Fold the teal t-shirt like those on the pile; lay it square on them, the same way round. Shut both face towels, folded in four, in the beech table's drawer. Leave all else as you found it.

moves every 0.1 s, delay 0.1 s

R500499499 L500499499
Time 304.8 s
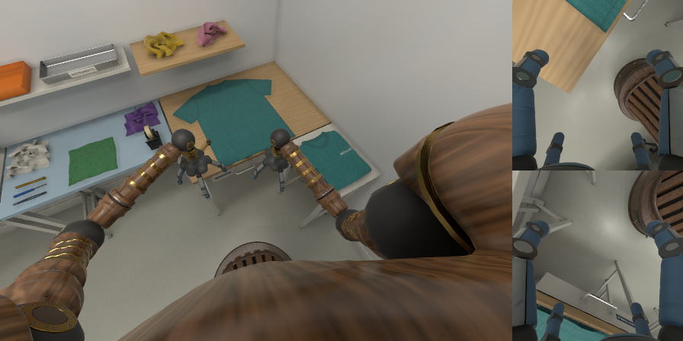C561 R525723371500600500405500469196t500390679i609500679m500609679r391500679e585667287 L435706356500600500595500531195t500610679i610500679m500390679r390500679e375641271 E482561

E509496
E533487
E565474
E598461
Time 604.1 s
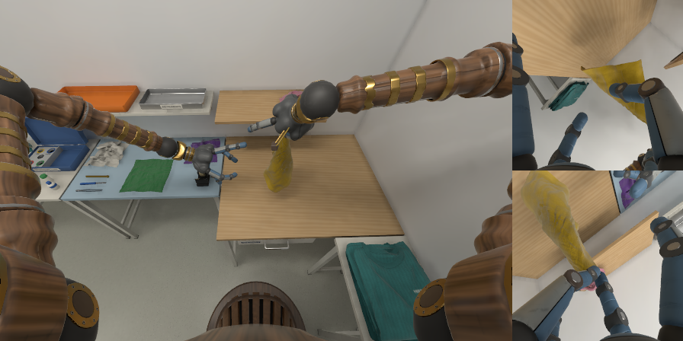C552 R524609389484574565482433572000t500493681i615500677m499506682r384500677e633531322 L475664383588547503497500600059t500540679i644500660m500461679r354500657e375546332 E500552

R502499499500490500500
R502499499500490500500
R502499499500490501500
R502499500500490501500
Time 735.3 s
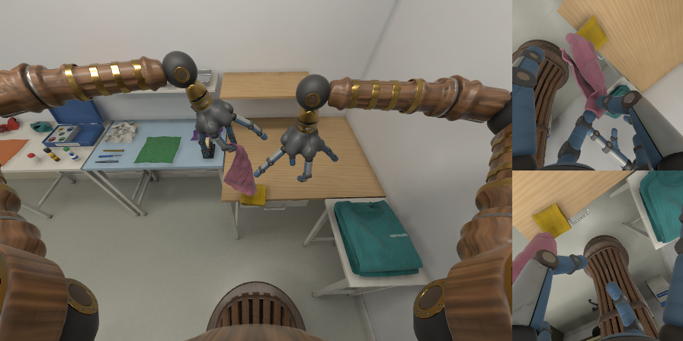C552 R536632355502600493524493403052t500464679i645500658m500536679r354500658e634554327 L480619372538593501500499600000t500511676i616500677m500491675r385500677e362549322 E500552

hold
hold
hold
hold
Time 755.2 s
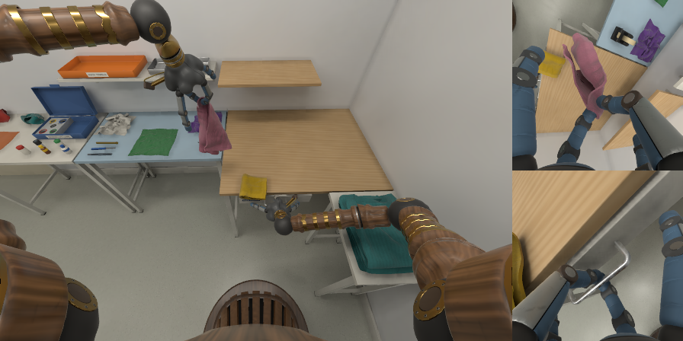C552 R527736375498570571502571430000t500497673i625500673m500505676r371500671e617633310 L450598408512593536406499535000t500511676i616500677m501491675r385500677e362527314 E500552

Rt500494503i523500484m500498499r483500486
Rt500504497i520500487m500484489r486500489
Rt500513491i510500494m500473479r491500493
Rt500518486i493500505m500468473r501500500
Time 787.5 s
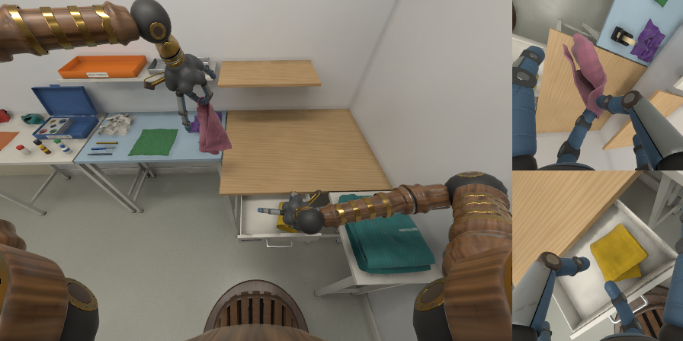C552 R541696348499583555502555417043t500469679i646500657m500531679r354500658e639603312 L450597409512593536406499535000t500511676i616500677m501491675r385500677e362527315 E500552

R500499499
hold
R500500500t500499500m500501500
R504504502497500500500
R507508504494500500500t500497500m500503500
R509510506492500501500t500498500
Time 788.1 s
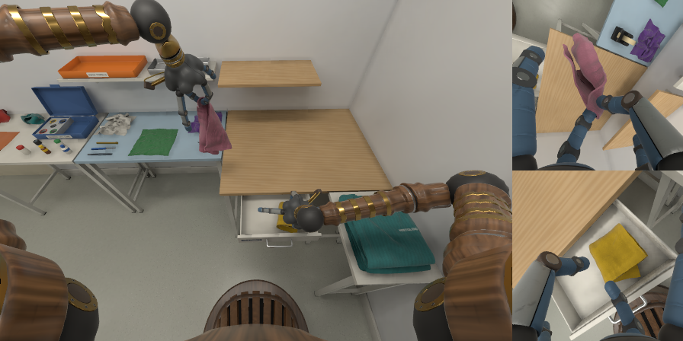C552 R542698349499585553502553415044t500468679i646500657m500532679r354500658e640602313 L450597409512593536406499535000t500511676i616500677m501491675r385500677e362527315 E500552

R511513507491500500500t500498500
R512515507490500500500t500498500m500502500
R511515507489500500500t500498500m500502500
R511516507488500500500t500498500m500502500
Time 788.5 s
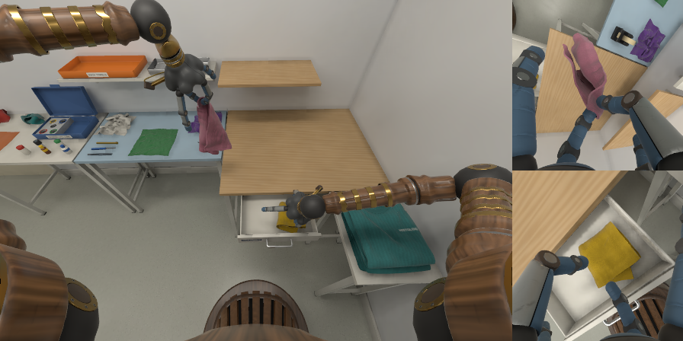C552 R547704352499592540502540408050t500465679i646500657m500534679r354500658e641597314 L449597409512593536406499535000t500511676i616500677m501491675r385500677e362527315 E500552

R511517507488500500500t500498500m500503500
R511518507489500500500t500498500
R510518507489500500500
R508519506490500500500
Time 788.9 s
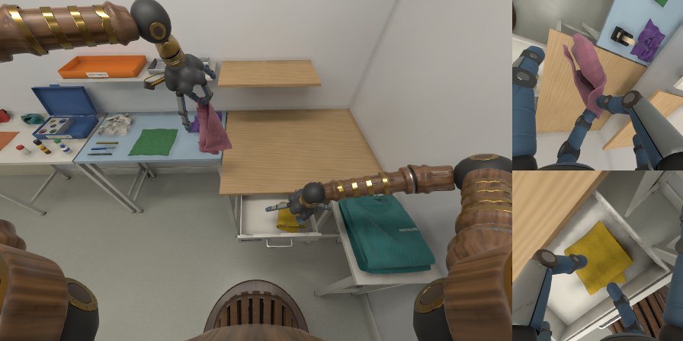C552 R551713355499597524502524403055t500463679i646500657m500537679r354500658e640592317 L450597409512593536406499535000t500511676i616500677m501491675r385500677e362527315 E500552

R507518505491500500500
R507518504492500500500
R506517503493500500500
R505515502494500500500
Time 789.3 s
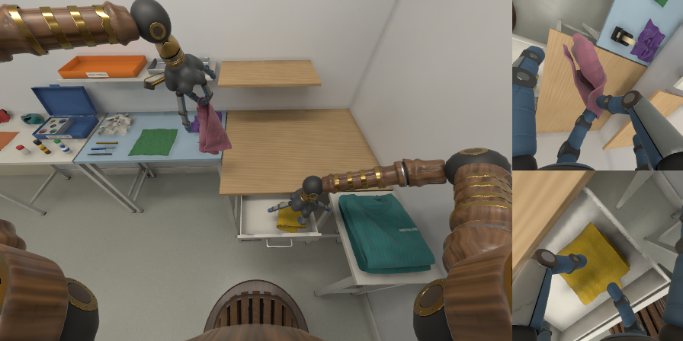C552 R554721357499599510502510401056t500462679i646500657m500538679r354500658e636591321 L450597409512593536406499535000t500511676i616500677m501491675r385500677e362527315 E500552

R504513502495500500500
R503508501497500500500
hold
hold
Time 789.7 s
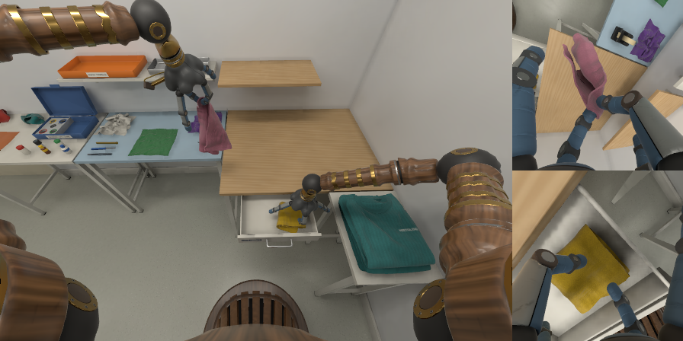C552 R556726358499600504502504400056t500462679i646500657m500538679r354500658e633593323 L450597408512593536406499535000t500511676i616500677m501491675r385500677e362527314 E500552

hold
R500501499
R500503499
R500505499499499499500
R501505499
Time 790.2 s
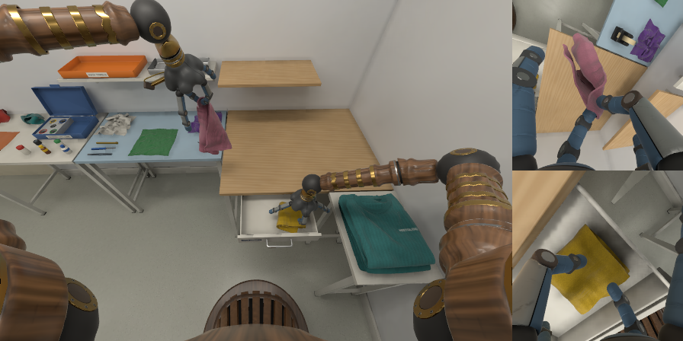C552 R556727358499600504502504400056t500462679i646500657m500538679r354500658e633593323 L449597409512593536406499535000t500511676i616500677m501491675r385500677e362527315 E500552

R500505499500500500500
R500504499
R500504498
R500505498
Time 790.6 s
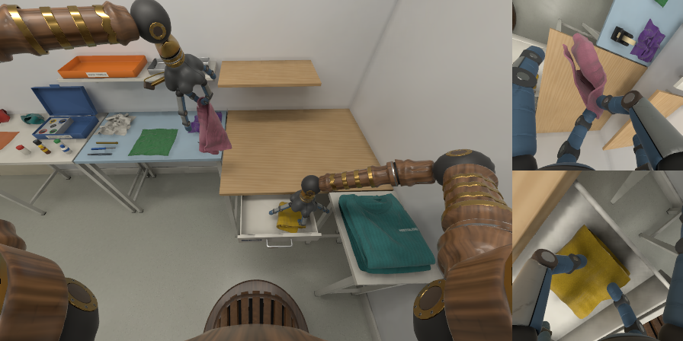C552 R556729358500600503503503400056t500462679i646500657m500538679r354500658e632595323 L450597409512593536406499535000t500511676i616500677m501491675r385500677e362527314 E500552

R500505499
R500505500
R500504499
R500502499
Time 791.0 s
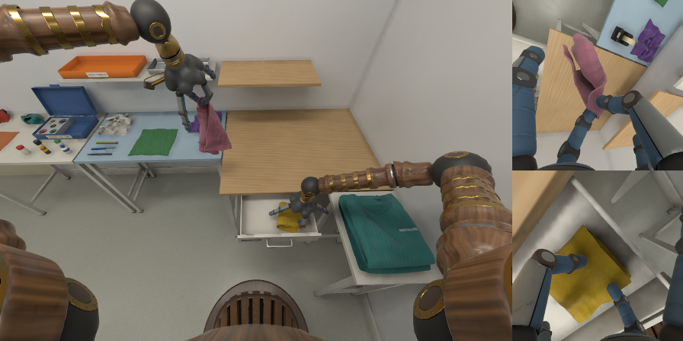C552 R556732357500600503503503400056t500462679i646500657m500538679r354500658e632596323 L449597409512593536406499535000t500511676i616500677m501491675r385500677e362527315 E500552

hold
hold
R500500498
R499501498500501499500
R498501498500502499500
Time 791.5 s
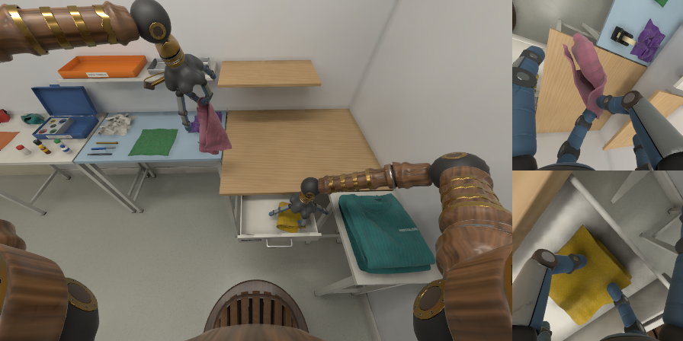C552 R556732357500600503503503400056t500462679i646500657m500538678r354500658e631597323 L450597409512593536406499535000t500511676i616500677m501491675r385500677e362527315 E500552

R498500498501503500500
R498499498501503501500m500500501
R498499497500503500500
R497500497500503500500
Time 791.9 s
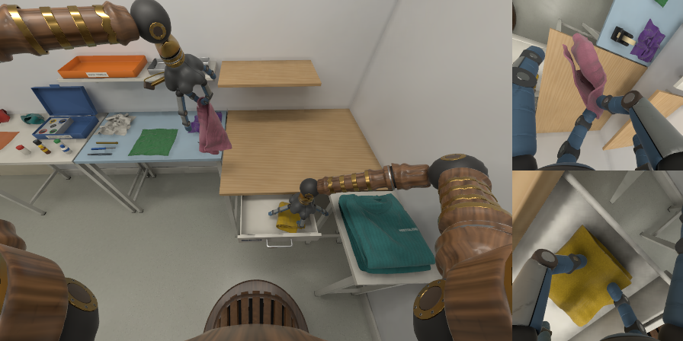C552 R555733357500600504499504400056t500462679i646500657m500537678r354500658e631598323 L450597409512593536406499535000t500511676i616500677m501491675r385500677e362527314 E500552

R497500497500503500500m500501500
R498499497500503500500
R498499497500503500500
R498500497500504500500
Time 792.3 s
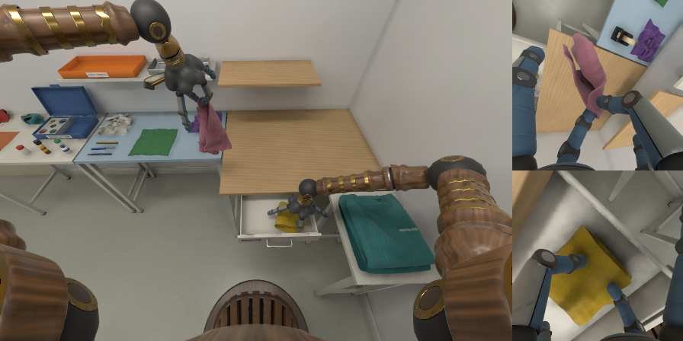C552 R554733356501600503494503400055t500462679i646500657m500537679r354500658e631599322 L450597409512593536406499535000t500511676i616500677m501491675r385500677e362527315 E500552

R498500497500504500500
R498500497500503500500
R498499497500503500500
R498499497
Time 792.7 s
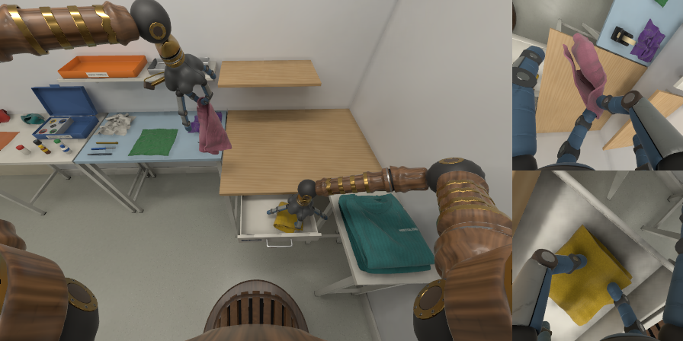C552 R553733355501600503489503401056t500462679i646500657m500537679r354500658e631601322 L450597409512593536406499535000t500511676i616500677m501491675r385500677e362527315 E500552

R498500497501502500500
R499500497501503500500
R499500497500502500500
Rm499501501
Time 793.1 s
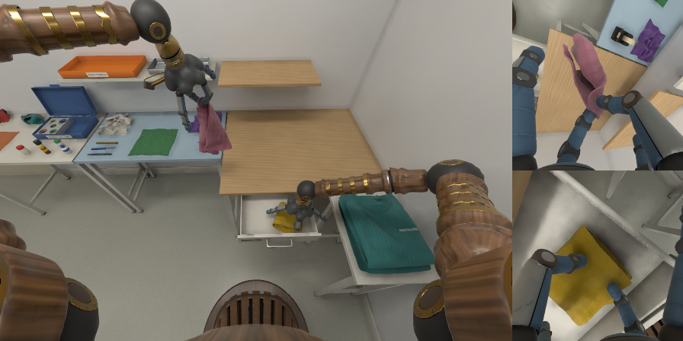C552 R553733354501600504485504401056t500462679i646500657m500537679r354500658e631602321 L450597409512593536406499535000t500511676i616500677m501491675r385500677e362527315 E500552

hold
hold
R500499500500499500500m500501500
R500499502500498500500
R500500503500496500500
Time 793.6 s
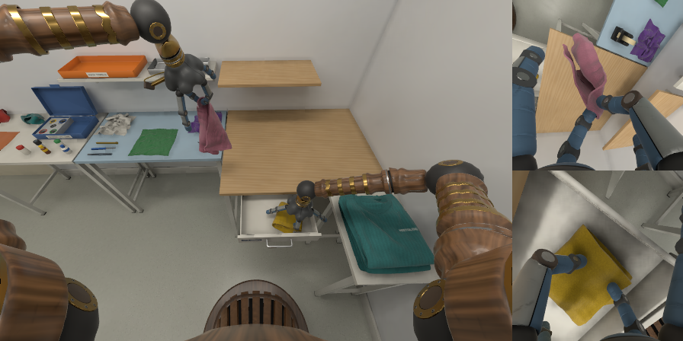C552 R552733354501600503485503401056t500462679i646500657m500538679r354500658e631602321 L450597409512593536406499535000t500511676i616500677m501491675r385500677e362527315 E500552

R500500504500495500500m500501500
R500499504500496500500
R500499504500496500500
R500500504501495500500
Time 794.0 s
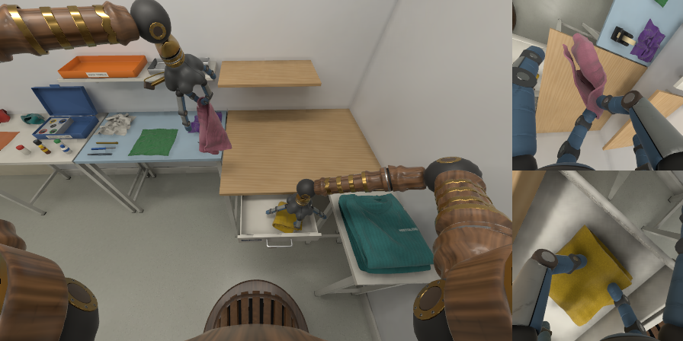C552 R552733356501600503491503400057t500462679i646500657m500539679r354500658e630601323 L450597409512593536406499535000t500511676i616500677m501491675r385500677e362527315 E500552

R500500504501494500500m500499500
R500499505500494500500
R500499505500495500500
R500500505500495501500m500499500
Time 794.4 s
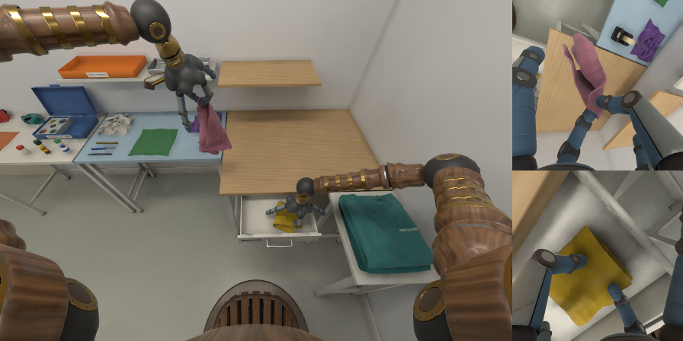C552 R552733358501600503500503400057t500462679i646500657m500539679r354500658e629599325 L450597409512593536406499535000t500511676i616500677m501491675r385500677e362527315 E500552

R500500504500494501500m500499500
R500499504500495500500
R500499504501495500500m500499500
R500499504501495500500
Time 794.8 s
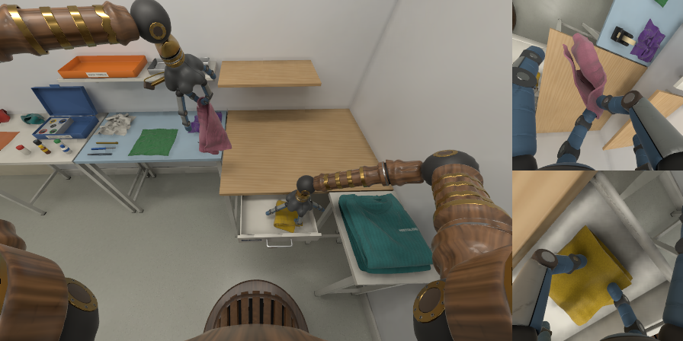C552 R552733360500600503508503400056t500462679i646500657m500538679r354500658e628597326 L450597409512593536406499535000t500511676i616500677m501491675r385500677e362527315 E500552

R501500504500496500500
R501500503500497500500
R500499503500497500500m500499499
hold
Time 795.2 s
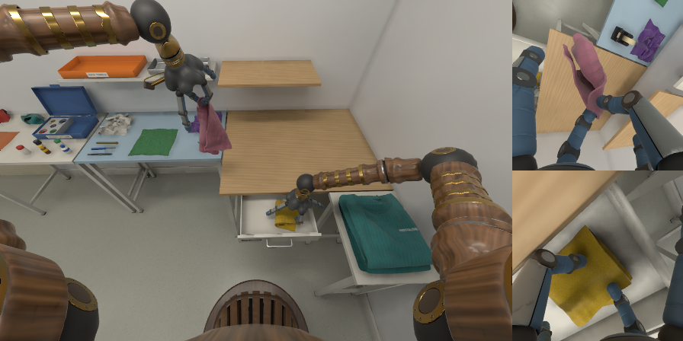C552 R552733362500600503514503401056t500462679i646500657m500538679r354500658e627596327 L450597409512593536406499535000t500511676i616500677m501491675r385500677e362527315 E500552

hold
Rt500498500m501500500
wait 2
R499494501500499500500t500497501
R499488501t500498500
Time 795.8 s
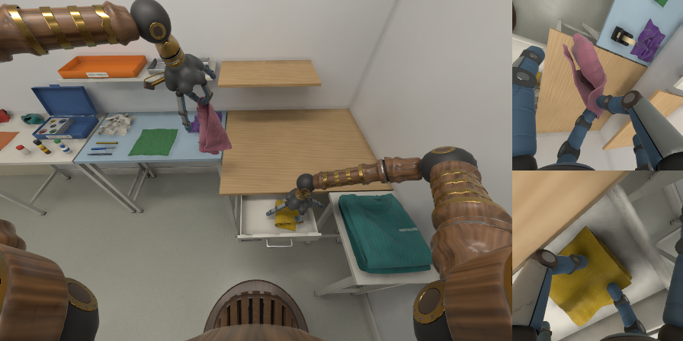C552 R552733363499600503516503401054t500464678i646500657m500537678r354500658e626596328 L450597409512593536406499535000t500511676i616500677m501491675r385500677e362527315 E500552

R500484501t500502499i498500502m500496499r502500501
R500483500t500507498i494500505m499491497r507500506
R500484496500500500500t500513495i492500506m499483493r508500506
R501484494t500514494i492500506m500481491r508500506
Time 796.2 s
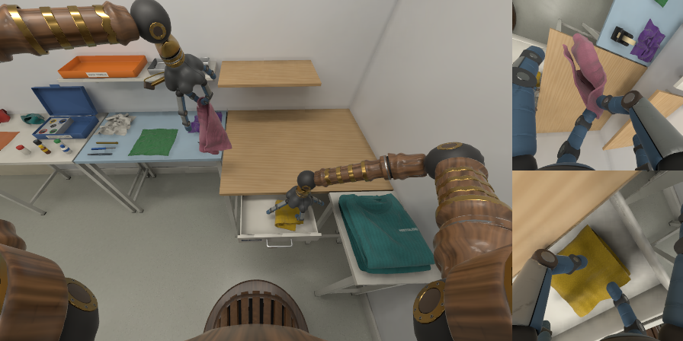C552 R552727363499600503517504401049t500465678i644500659m500534678r356500659e628592328 L450597409512593536406499535000t500511676i616500677m501491675r385500677e362527314 E500552

R500484491t500496502i505500496m500506503r495500496
R500485489t500497502i504500498m500503503r496500497
R500488488t500492505i507500494m500511507r492500494
R500490489t500499501i502500498m500500501r498500498
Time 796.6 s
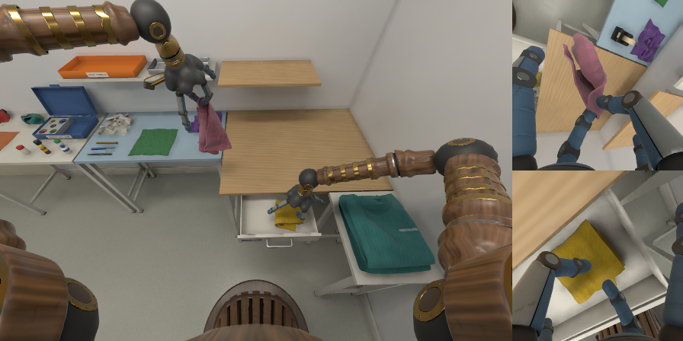C552 R552720360499600504517504401038t500470677i643500660m500528676r358500661e631588327 L450597408512593536406499535000t500511676i616500677m501491675r385500677e362527314 E500552

R500494493t500506498i496500503m500491497r504500503
Rt500500501i502500499m500502501r499500499
hold
hold
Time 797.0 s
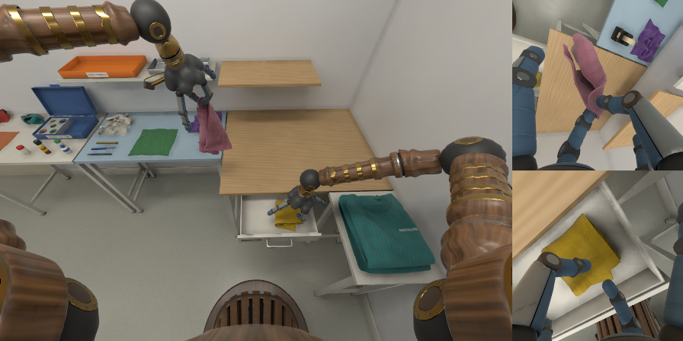C552 R552718357499600504517504401032t500473677i643500660m500524676r358500661e632586326 L450597409512593536406499535000t500511676i616500677m501491675r385500677e362527315 E500552

R501501498500504500500t500496501m500506502
R502504496500508500500m500504501
R502505495500510500500t500496500m500505500
R501506495500511500500t500498500m500502500
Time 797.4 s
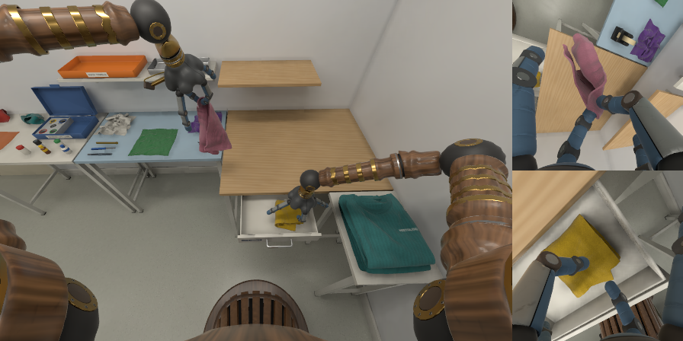C552 R552719356500600503511504401046t500467679i646500657m500533679r354500658e633588325 L450597409512593536406499535000t500511676i616500677m501491675r385500677e362527314 E500552

R502507495500512500500t500496500m500505500
R503507495500513500500t500498500m500502500
R502507494500514500500t500494500m500506500
R502507494501514500500t500498500m500502500
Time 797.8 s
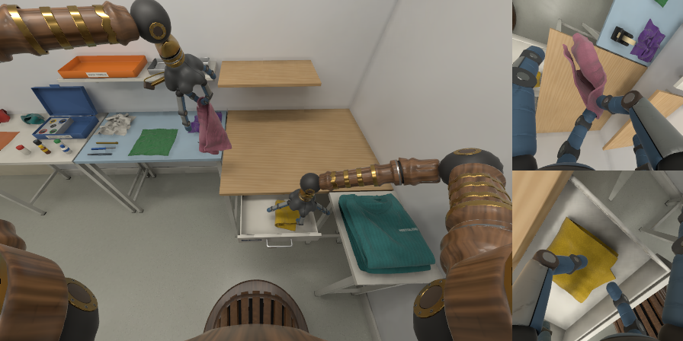C552 R553722355500600503492503400054t500463679i646500657m500537679r354500658e634593322 L450597409512593536406499535000t500511676i616500677m501491675r385500677e362527315 E500552

R502508494501514500500t500494500m500506500
R502508495500513500500t500498500m500502500
R502507495500512500500t500494500m500506500
R502506495500512500500t500498500m500502500
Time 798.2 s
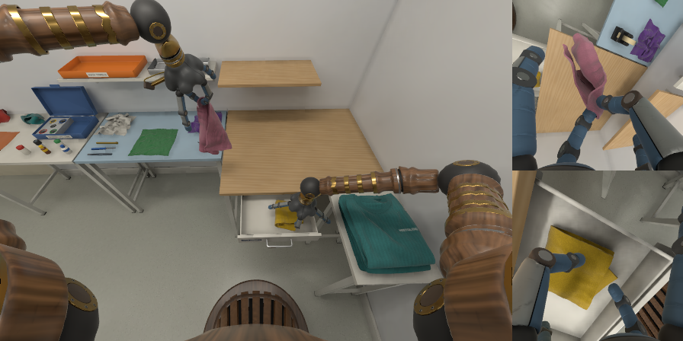C552 R554725353501600503471503404064t500458679i646500657m500541679r354500658e636600318 L449597409512593536406499535000t500511676i616500677m501491675r385500677e362527315 E500552

R501505495500511500500t500495500m500506500
R501504496500509500500
R501502497
hold
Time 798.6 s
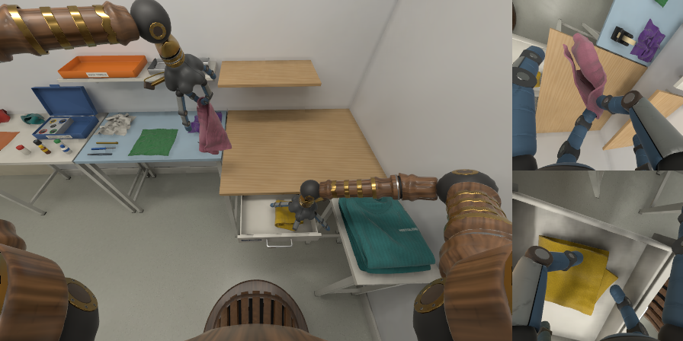C552 R555728351501600503456503410073t500453679i646500657m500546679r354500658e637604314 L449597409512593536406499535000t500511676i616500677m501491675r385500677e362527315 E500552

hold
hold
R500500499
R500502499
R500503499
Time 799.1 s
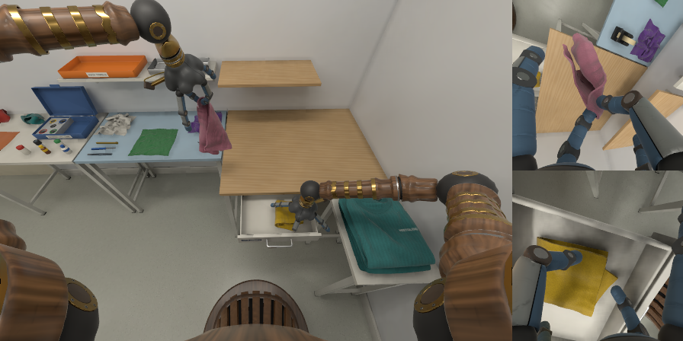C552 R555729351501600503455503411076t500453679i646500657m500548679r354500658e637605314 L450597409512593536406499535000t500511676i616500677m501491675r385500677e362527315 E500552

R500503499
R500504500
R500504500
R500504499500501499500
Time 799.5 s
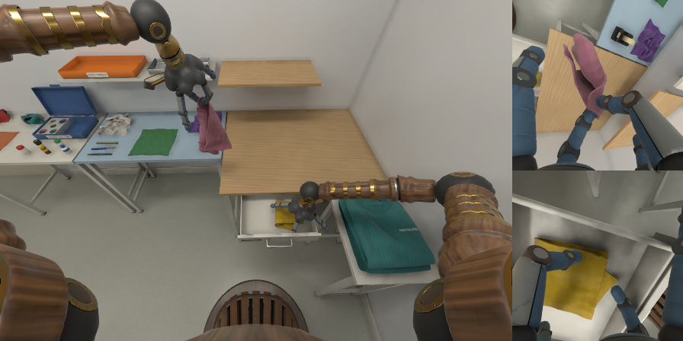C552 R555730351501600503455503411076t500453679i646500657m500548679r354500658e636606314 L449597409512593536406499535000t500511676i616500677m501491675r385500677e362527315 E500552

R500504499
R500505499
R500505499
R500505499
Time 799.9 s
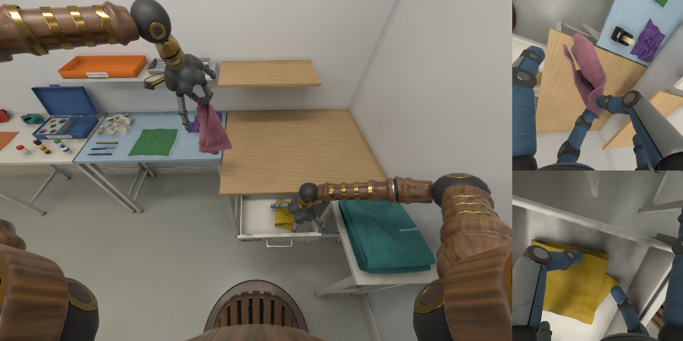C552 R555733351502600503454503411076t500453679i646500657m500548679r354500658e635607314 L450597409512593536406499535000t500511676i616500677m501491675r385500677e362527315 E500552

R500504499
R500504499
R499504499
R499504499
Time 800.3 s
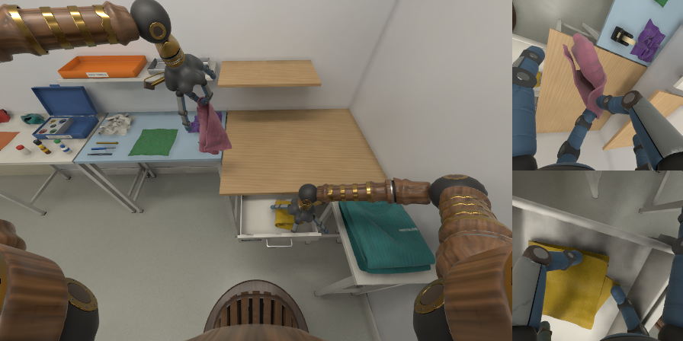C552 R555735351502600503454503411076t500453679i646500657m500548679r354500658e635609314 L450597409512593536406499535000t500511676i616500677m501491675r385500677e362527315 E500552

R500503499
R500502499501500500500
hold
R500499499500500500500t500499500
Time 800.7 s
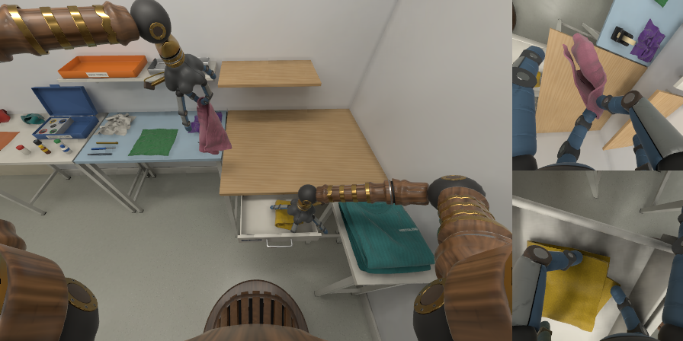C552 R555736351502600503454504411075t500453679i646500657m500547679r354500658e634610314 L450597409512593536406499535000t500511676i616500677m501491675r385500677e362527315 E500552

hold
R500500499
Rt500499500
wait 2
R501500499m501500500
R501499499t500502500i499500501m500496499r501500501
R501499499501501500500t500507498i496500503m500488497r505500504
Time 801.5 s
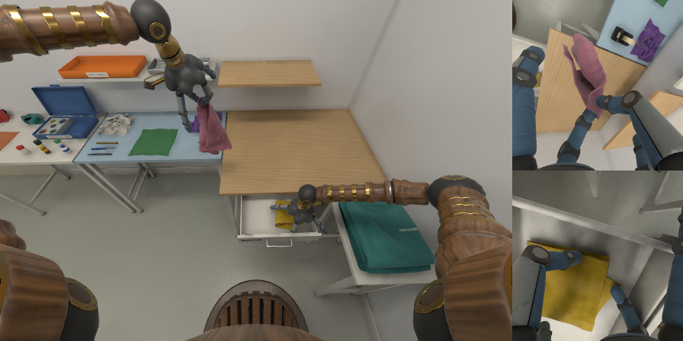C552 R555736351502600503454504411075t500453678i646500657m500547679r354500658e634609314 L450597409512593536406499535000t500511676i616500677m501491675r385500677e362527315 E500552

R501499500t500513496i493500506m500480493r507500506
Rt500517494i492500506m500476491r508500506
R500498501500501500500t500512497i492500506m500485495r508500506
R500498500t500504500i492500506m500497500r508500506
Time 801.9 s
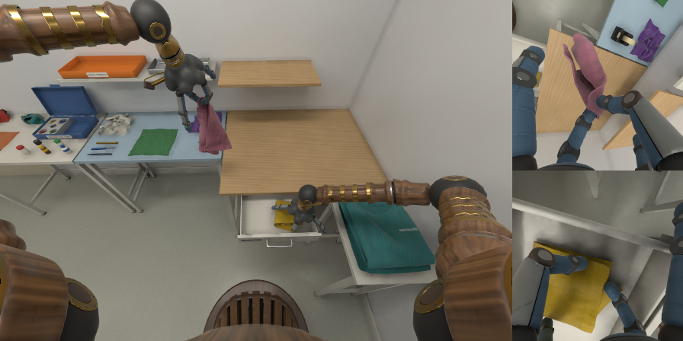C552 R555735351502600504453504412040t500467674i639500663m500526672r362500664e635610314 L449597409512593536406499535000t500511676i616500677m501491675r385500677e362527315 E500552

Rt500498503i492500505m500505504r508500505
Rt500497503i492500505m500507505r508500505
Rt500497502i492500505m500506504r508500505
Rt500498502i493500504m500505503r507500504
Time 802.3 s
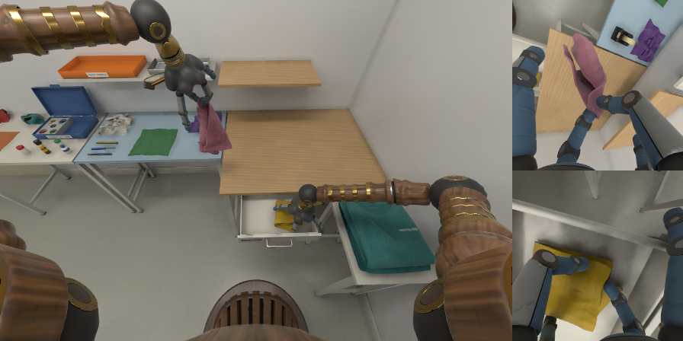C552 R555735351502600504452504412042t500467676i629500670m500529675r371500670e635609314 L450597409512593536406499535000t500511676i616500677m501491675r385500677e362527315 E500552

R500501499i499500501r501500500
R500502500t500498501i505500497m500503501r495500497
R500502500i509500494m500502501r490500494
R500502500500500501500i510500494r490500494
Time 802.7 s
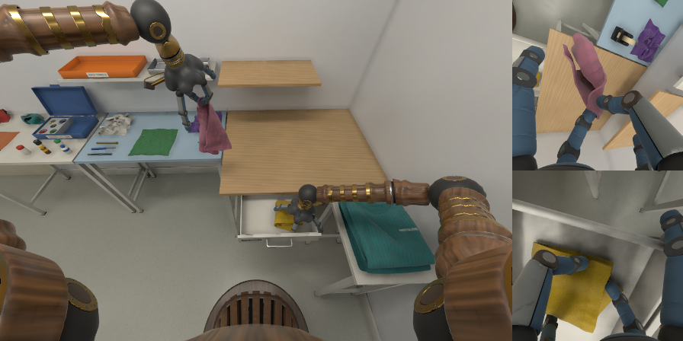C552 R555736352502600504452504412047t500466677i628500671m500533677r372500670e634610314 L450597409512593536406499535000t500511676i616500677m501491675r385500677e362527315 E500552

R500502499t500498501i509500494r492500495
R500502499i506500495m500501501r494500495
R500499499i506500495r495500496
Rr496500497
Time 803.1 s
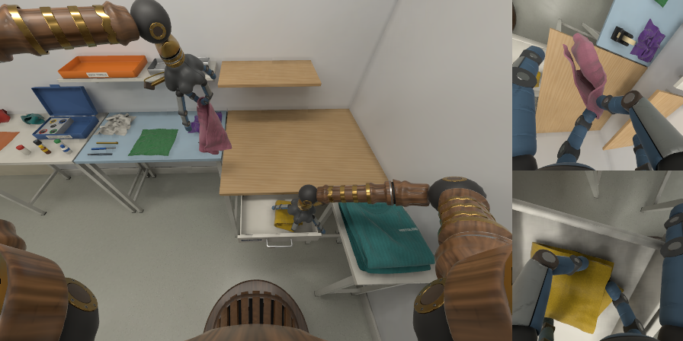C552 R555736352502600504452504412048t500466677i636500666m500534678r362500664e635610313 L450597409512593536406499535000t500511676i616500677m501491675r385500677e362527315 E500552

hold
Ri504500496r498500499
hold
Ri502500498r498500498
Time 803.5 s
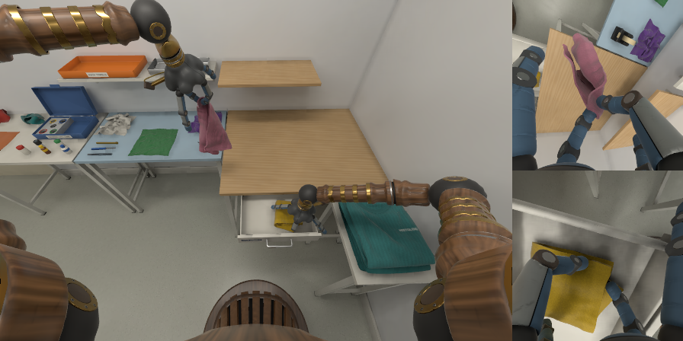C552 R555736352501600504452504412049t500466678i641500662m500534678r357500661e635610313 L450597409512593536406499535000t500511676i616500677m501491675r385500677e362527315 E500552

Rt500499501
R501501499500498500500t500503500i504500496m500494498r498500498
R501501499501495499500t500508497i501500499m500487494r501500501
R501500500501494499500t500512495i497500503m500481491r504500504
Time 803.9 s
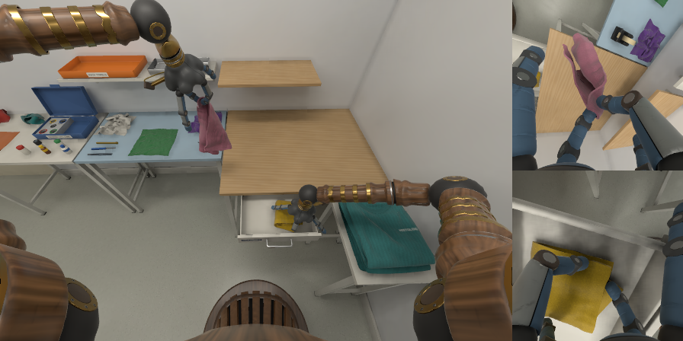C552 R555736352502600504454505411046t500467678i640500663m500532678r359500662e635610314 L450597409512593536406499535000t500511676i616500677m501491675r385500677e362527315 E500552

R501500499501494500500t500511496i495500504r507500505
R501500499501494500500t500510496i494500504m500487494r508500506
R501500499501494499500t500506498i494500504m500493498r508500506
R501499499501494499500t500502500i495500503m500498501r508500505
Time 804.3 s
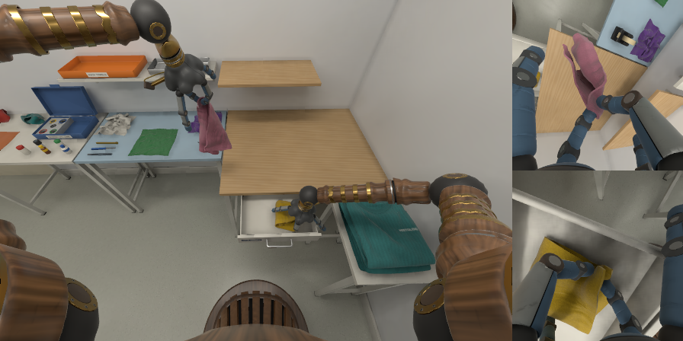C552 R555736352502600506463506407015t500480673i633500668m500514669r366500668e634608315 L450597409512593536406499535000t500511676i616500677m501491675r385500677e362527315 E500552

R501499500500494500500t500498502i493500504m500504504r505500503
R502499500500494500500t500496503i493500504m500507505r502500501
R502500500500493500500t500496503i493500504m500507505r504500502
R501500500500493500500t500497503i496500502m500505504r503500501
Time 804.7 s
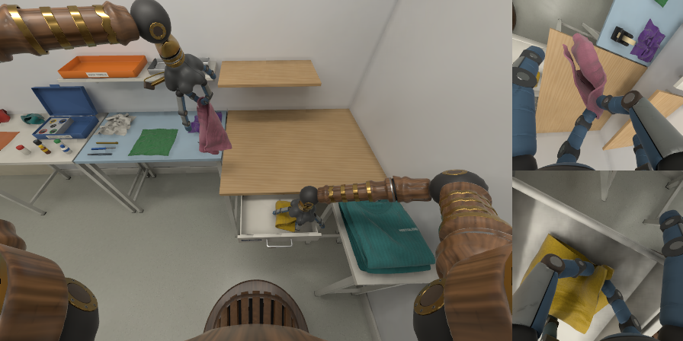C552 R556736352502600507472507404020t500478675i625500673m500518674r372500672e634606316 L450597409512593536406499535000t500511676i616500677m501491675r385500677e362527315 E500552

R501500501500494500500i499500500r501500500
R501500500500494500500t500498502i504500497m500503502r495500497
R502500500500494500500t500496502i514500491m500505502r487500492
R502500500501494500500t500494502i516500489m500507502r484500489
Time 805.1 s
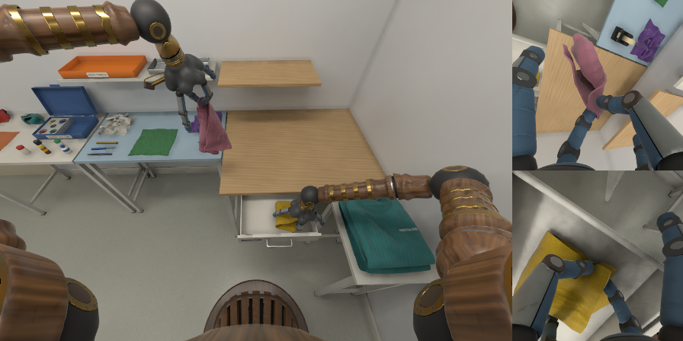C552 R556736353501600507480507402026t500477677i623500673m500522677r374500672e634604318 L450597409512593536406499535000t500511676i616500677m501491675r385500677e362527315 E500552

R501500501501494500500t500494502i516500489m500507501r486500489
R501500501500494500500t500494502i512500491r490500491
R501500501500494500500t500494502i508500494
R501500500500494500500e498499502
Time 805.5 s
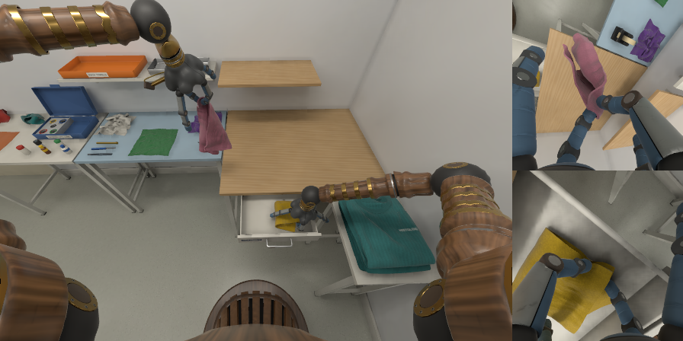C552 R557736353501600508491508401038t500472678i643500660m500529678r357500659e634602319 L450597409512593536406499535000t500511676i616500677m501491675r385500677e362527315 E500552

R501500500500493500500r498500499e500502499
Rt500497501
Rt500497501
hold
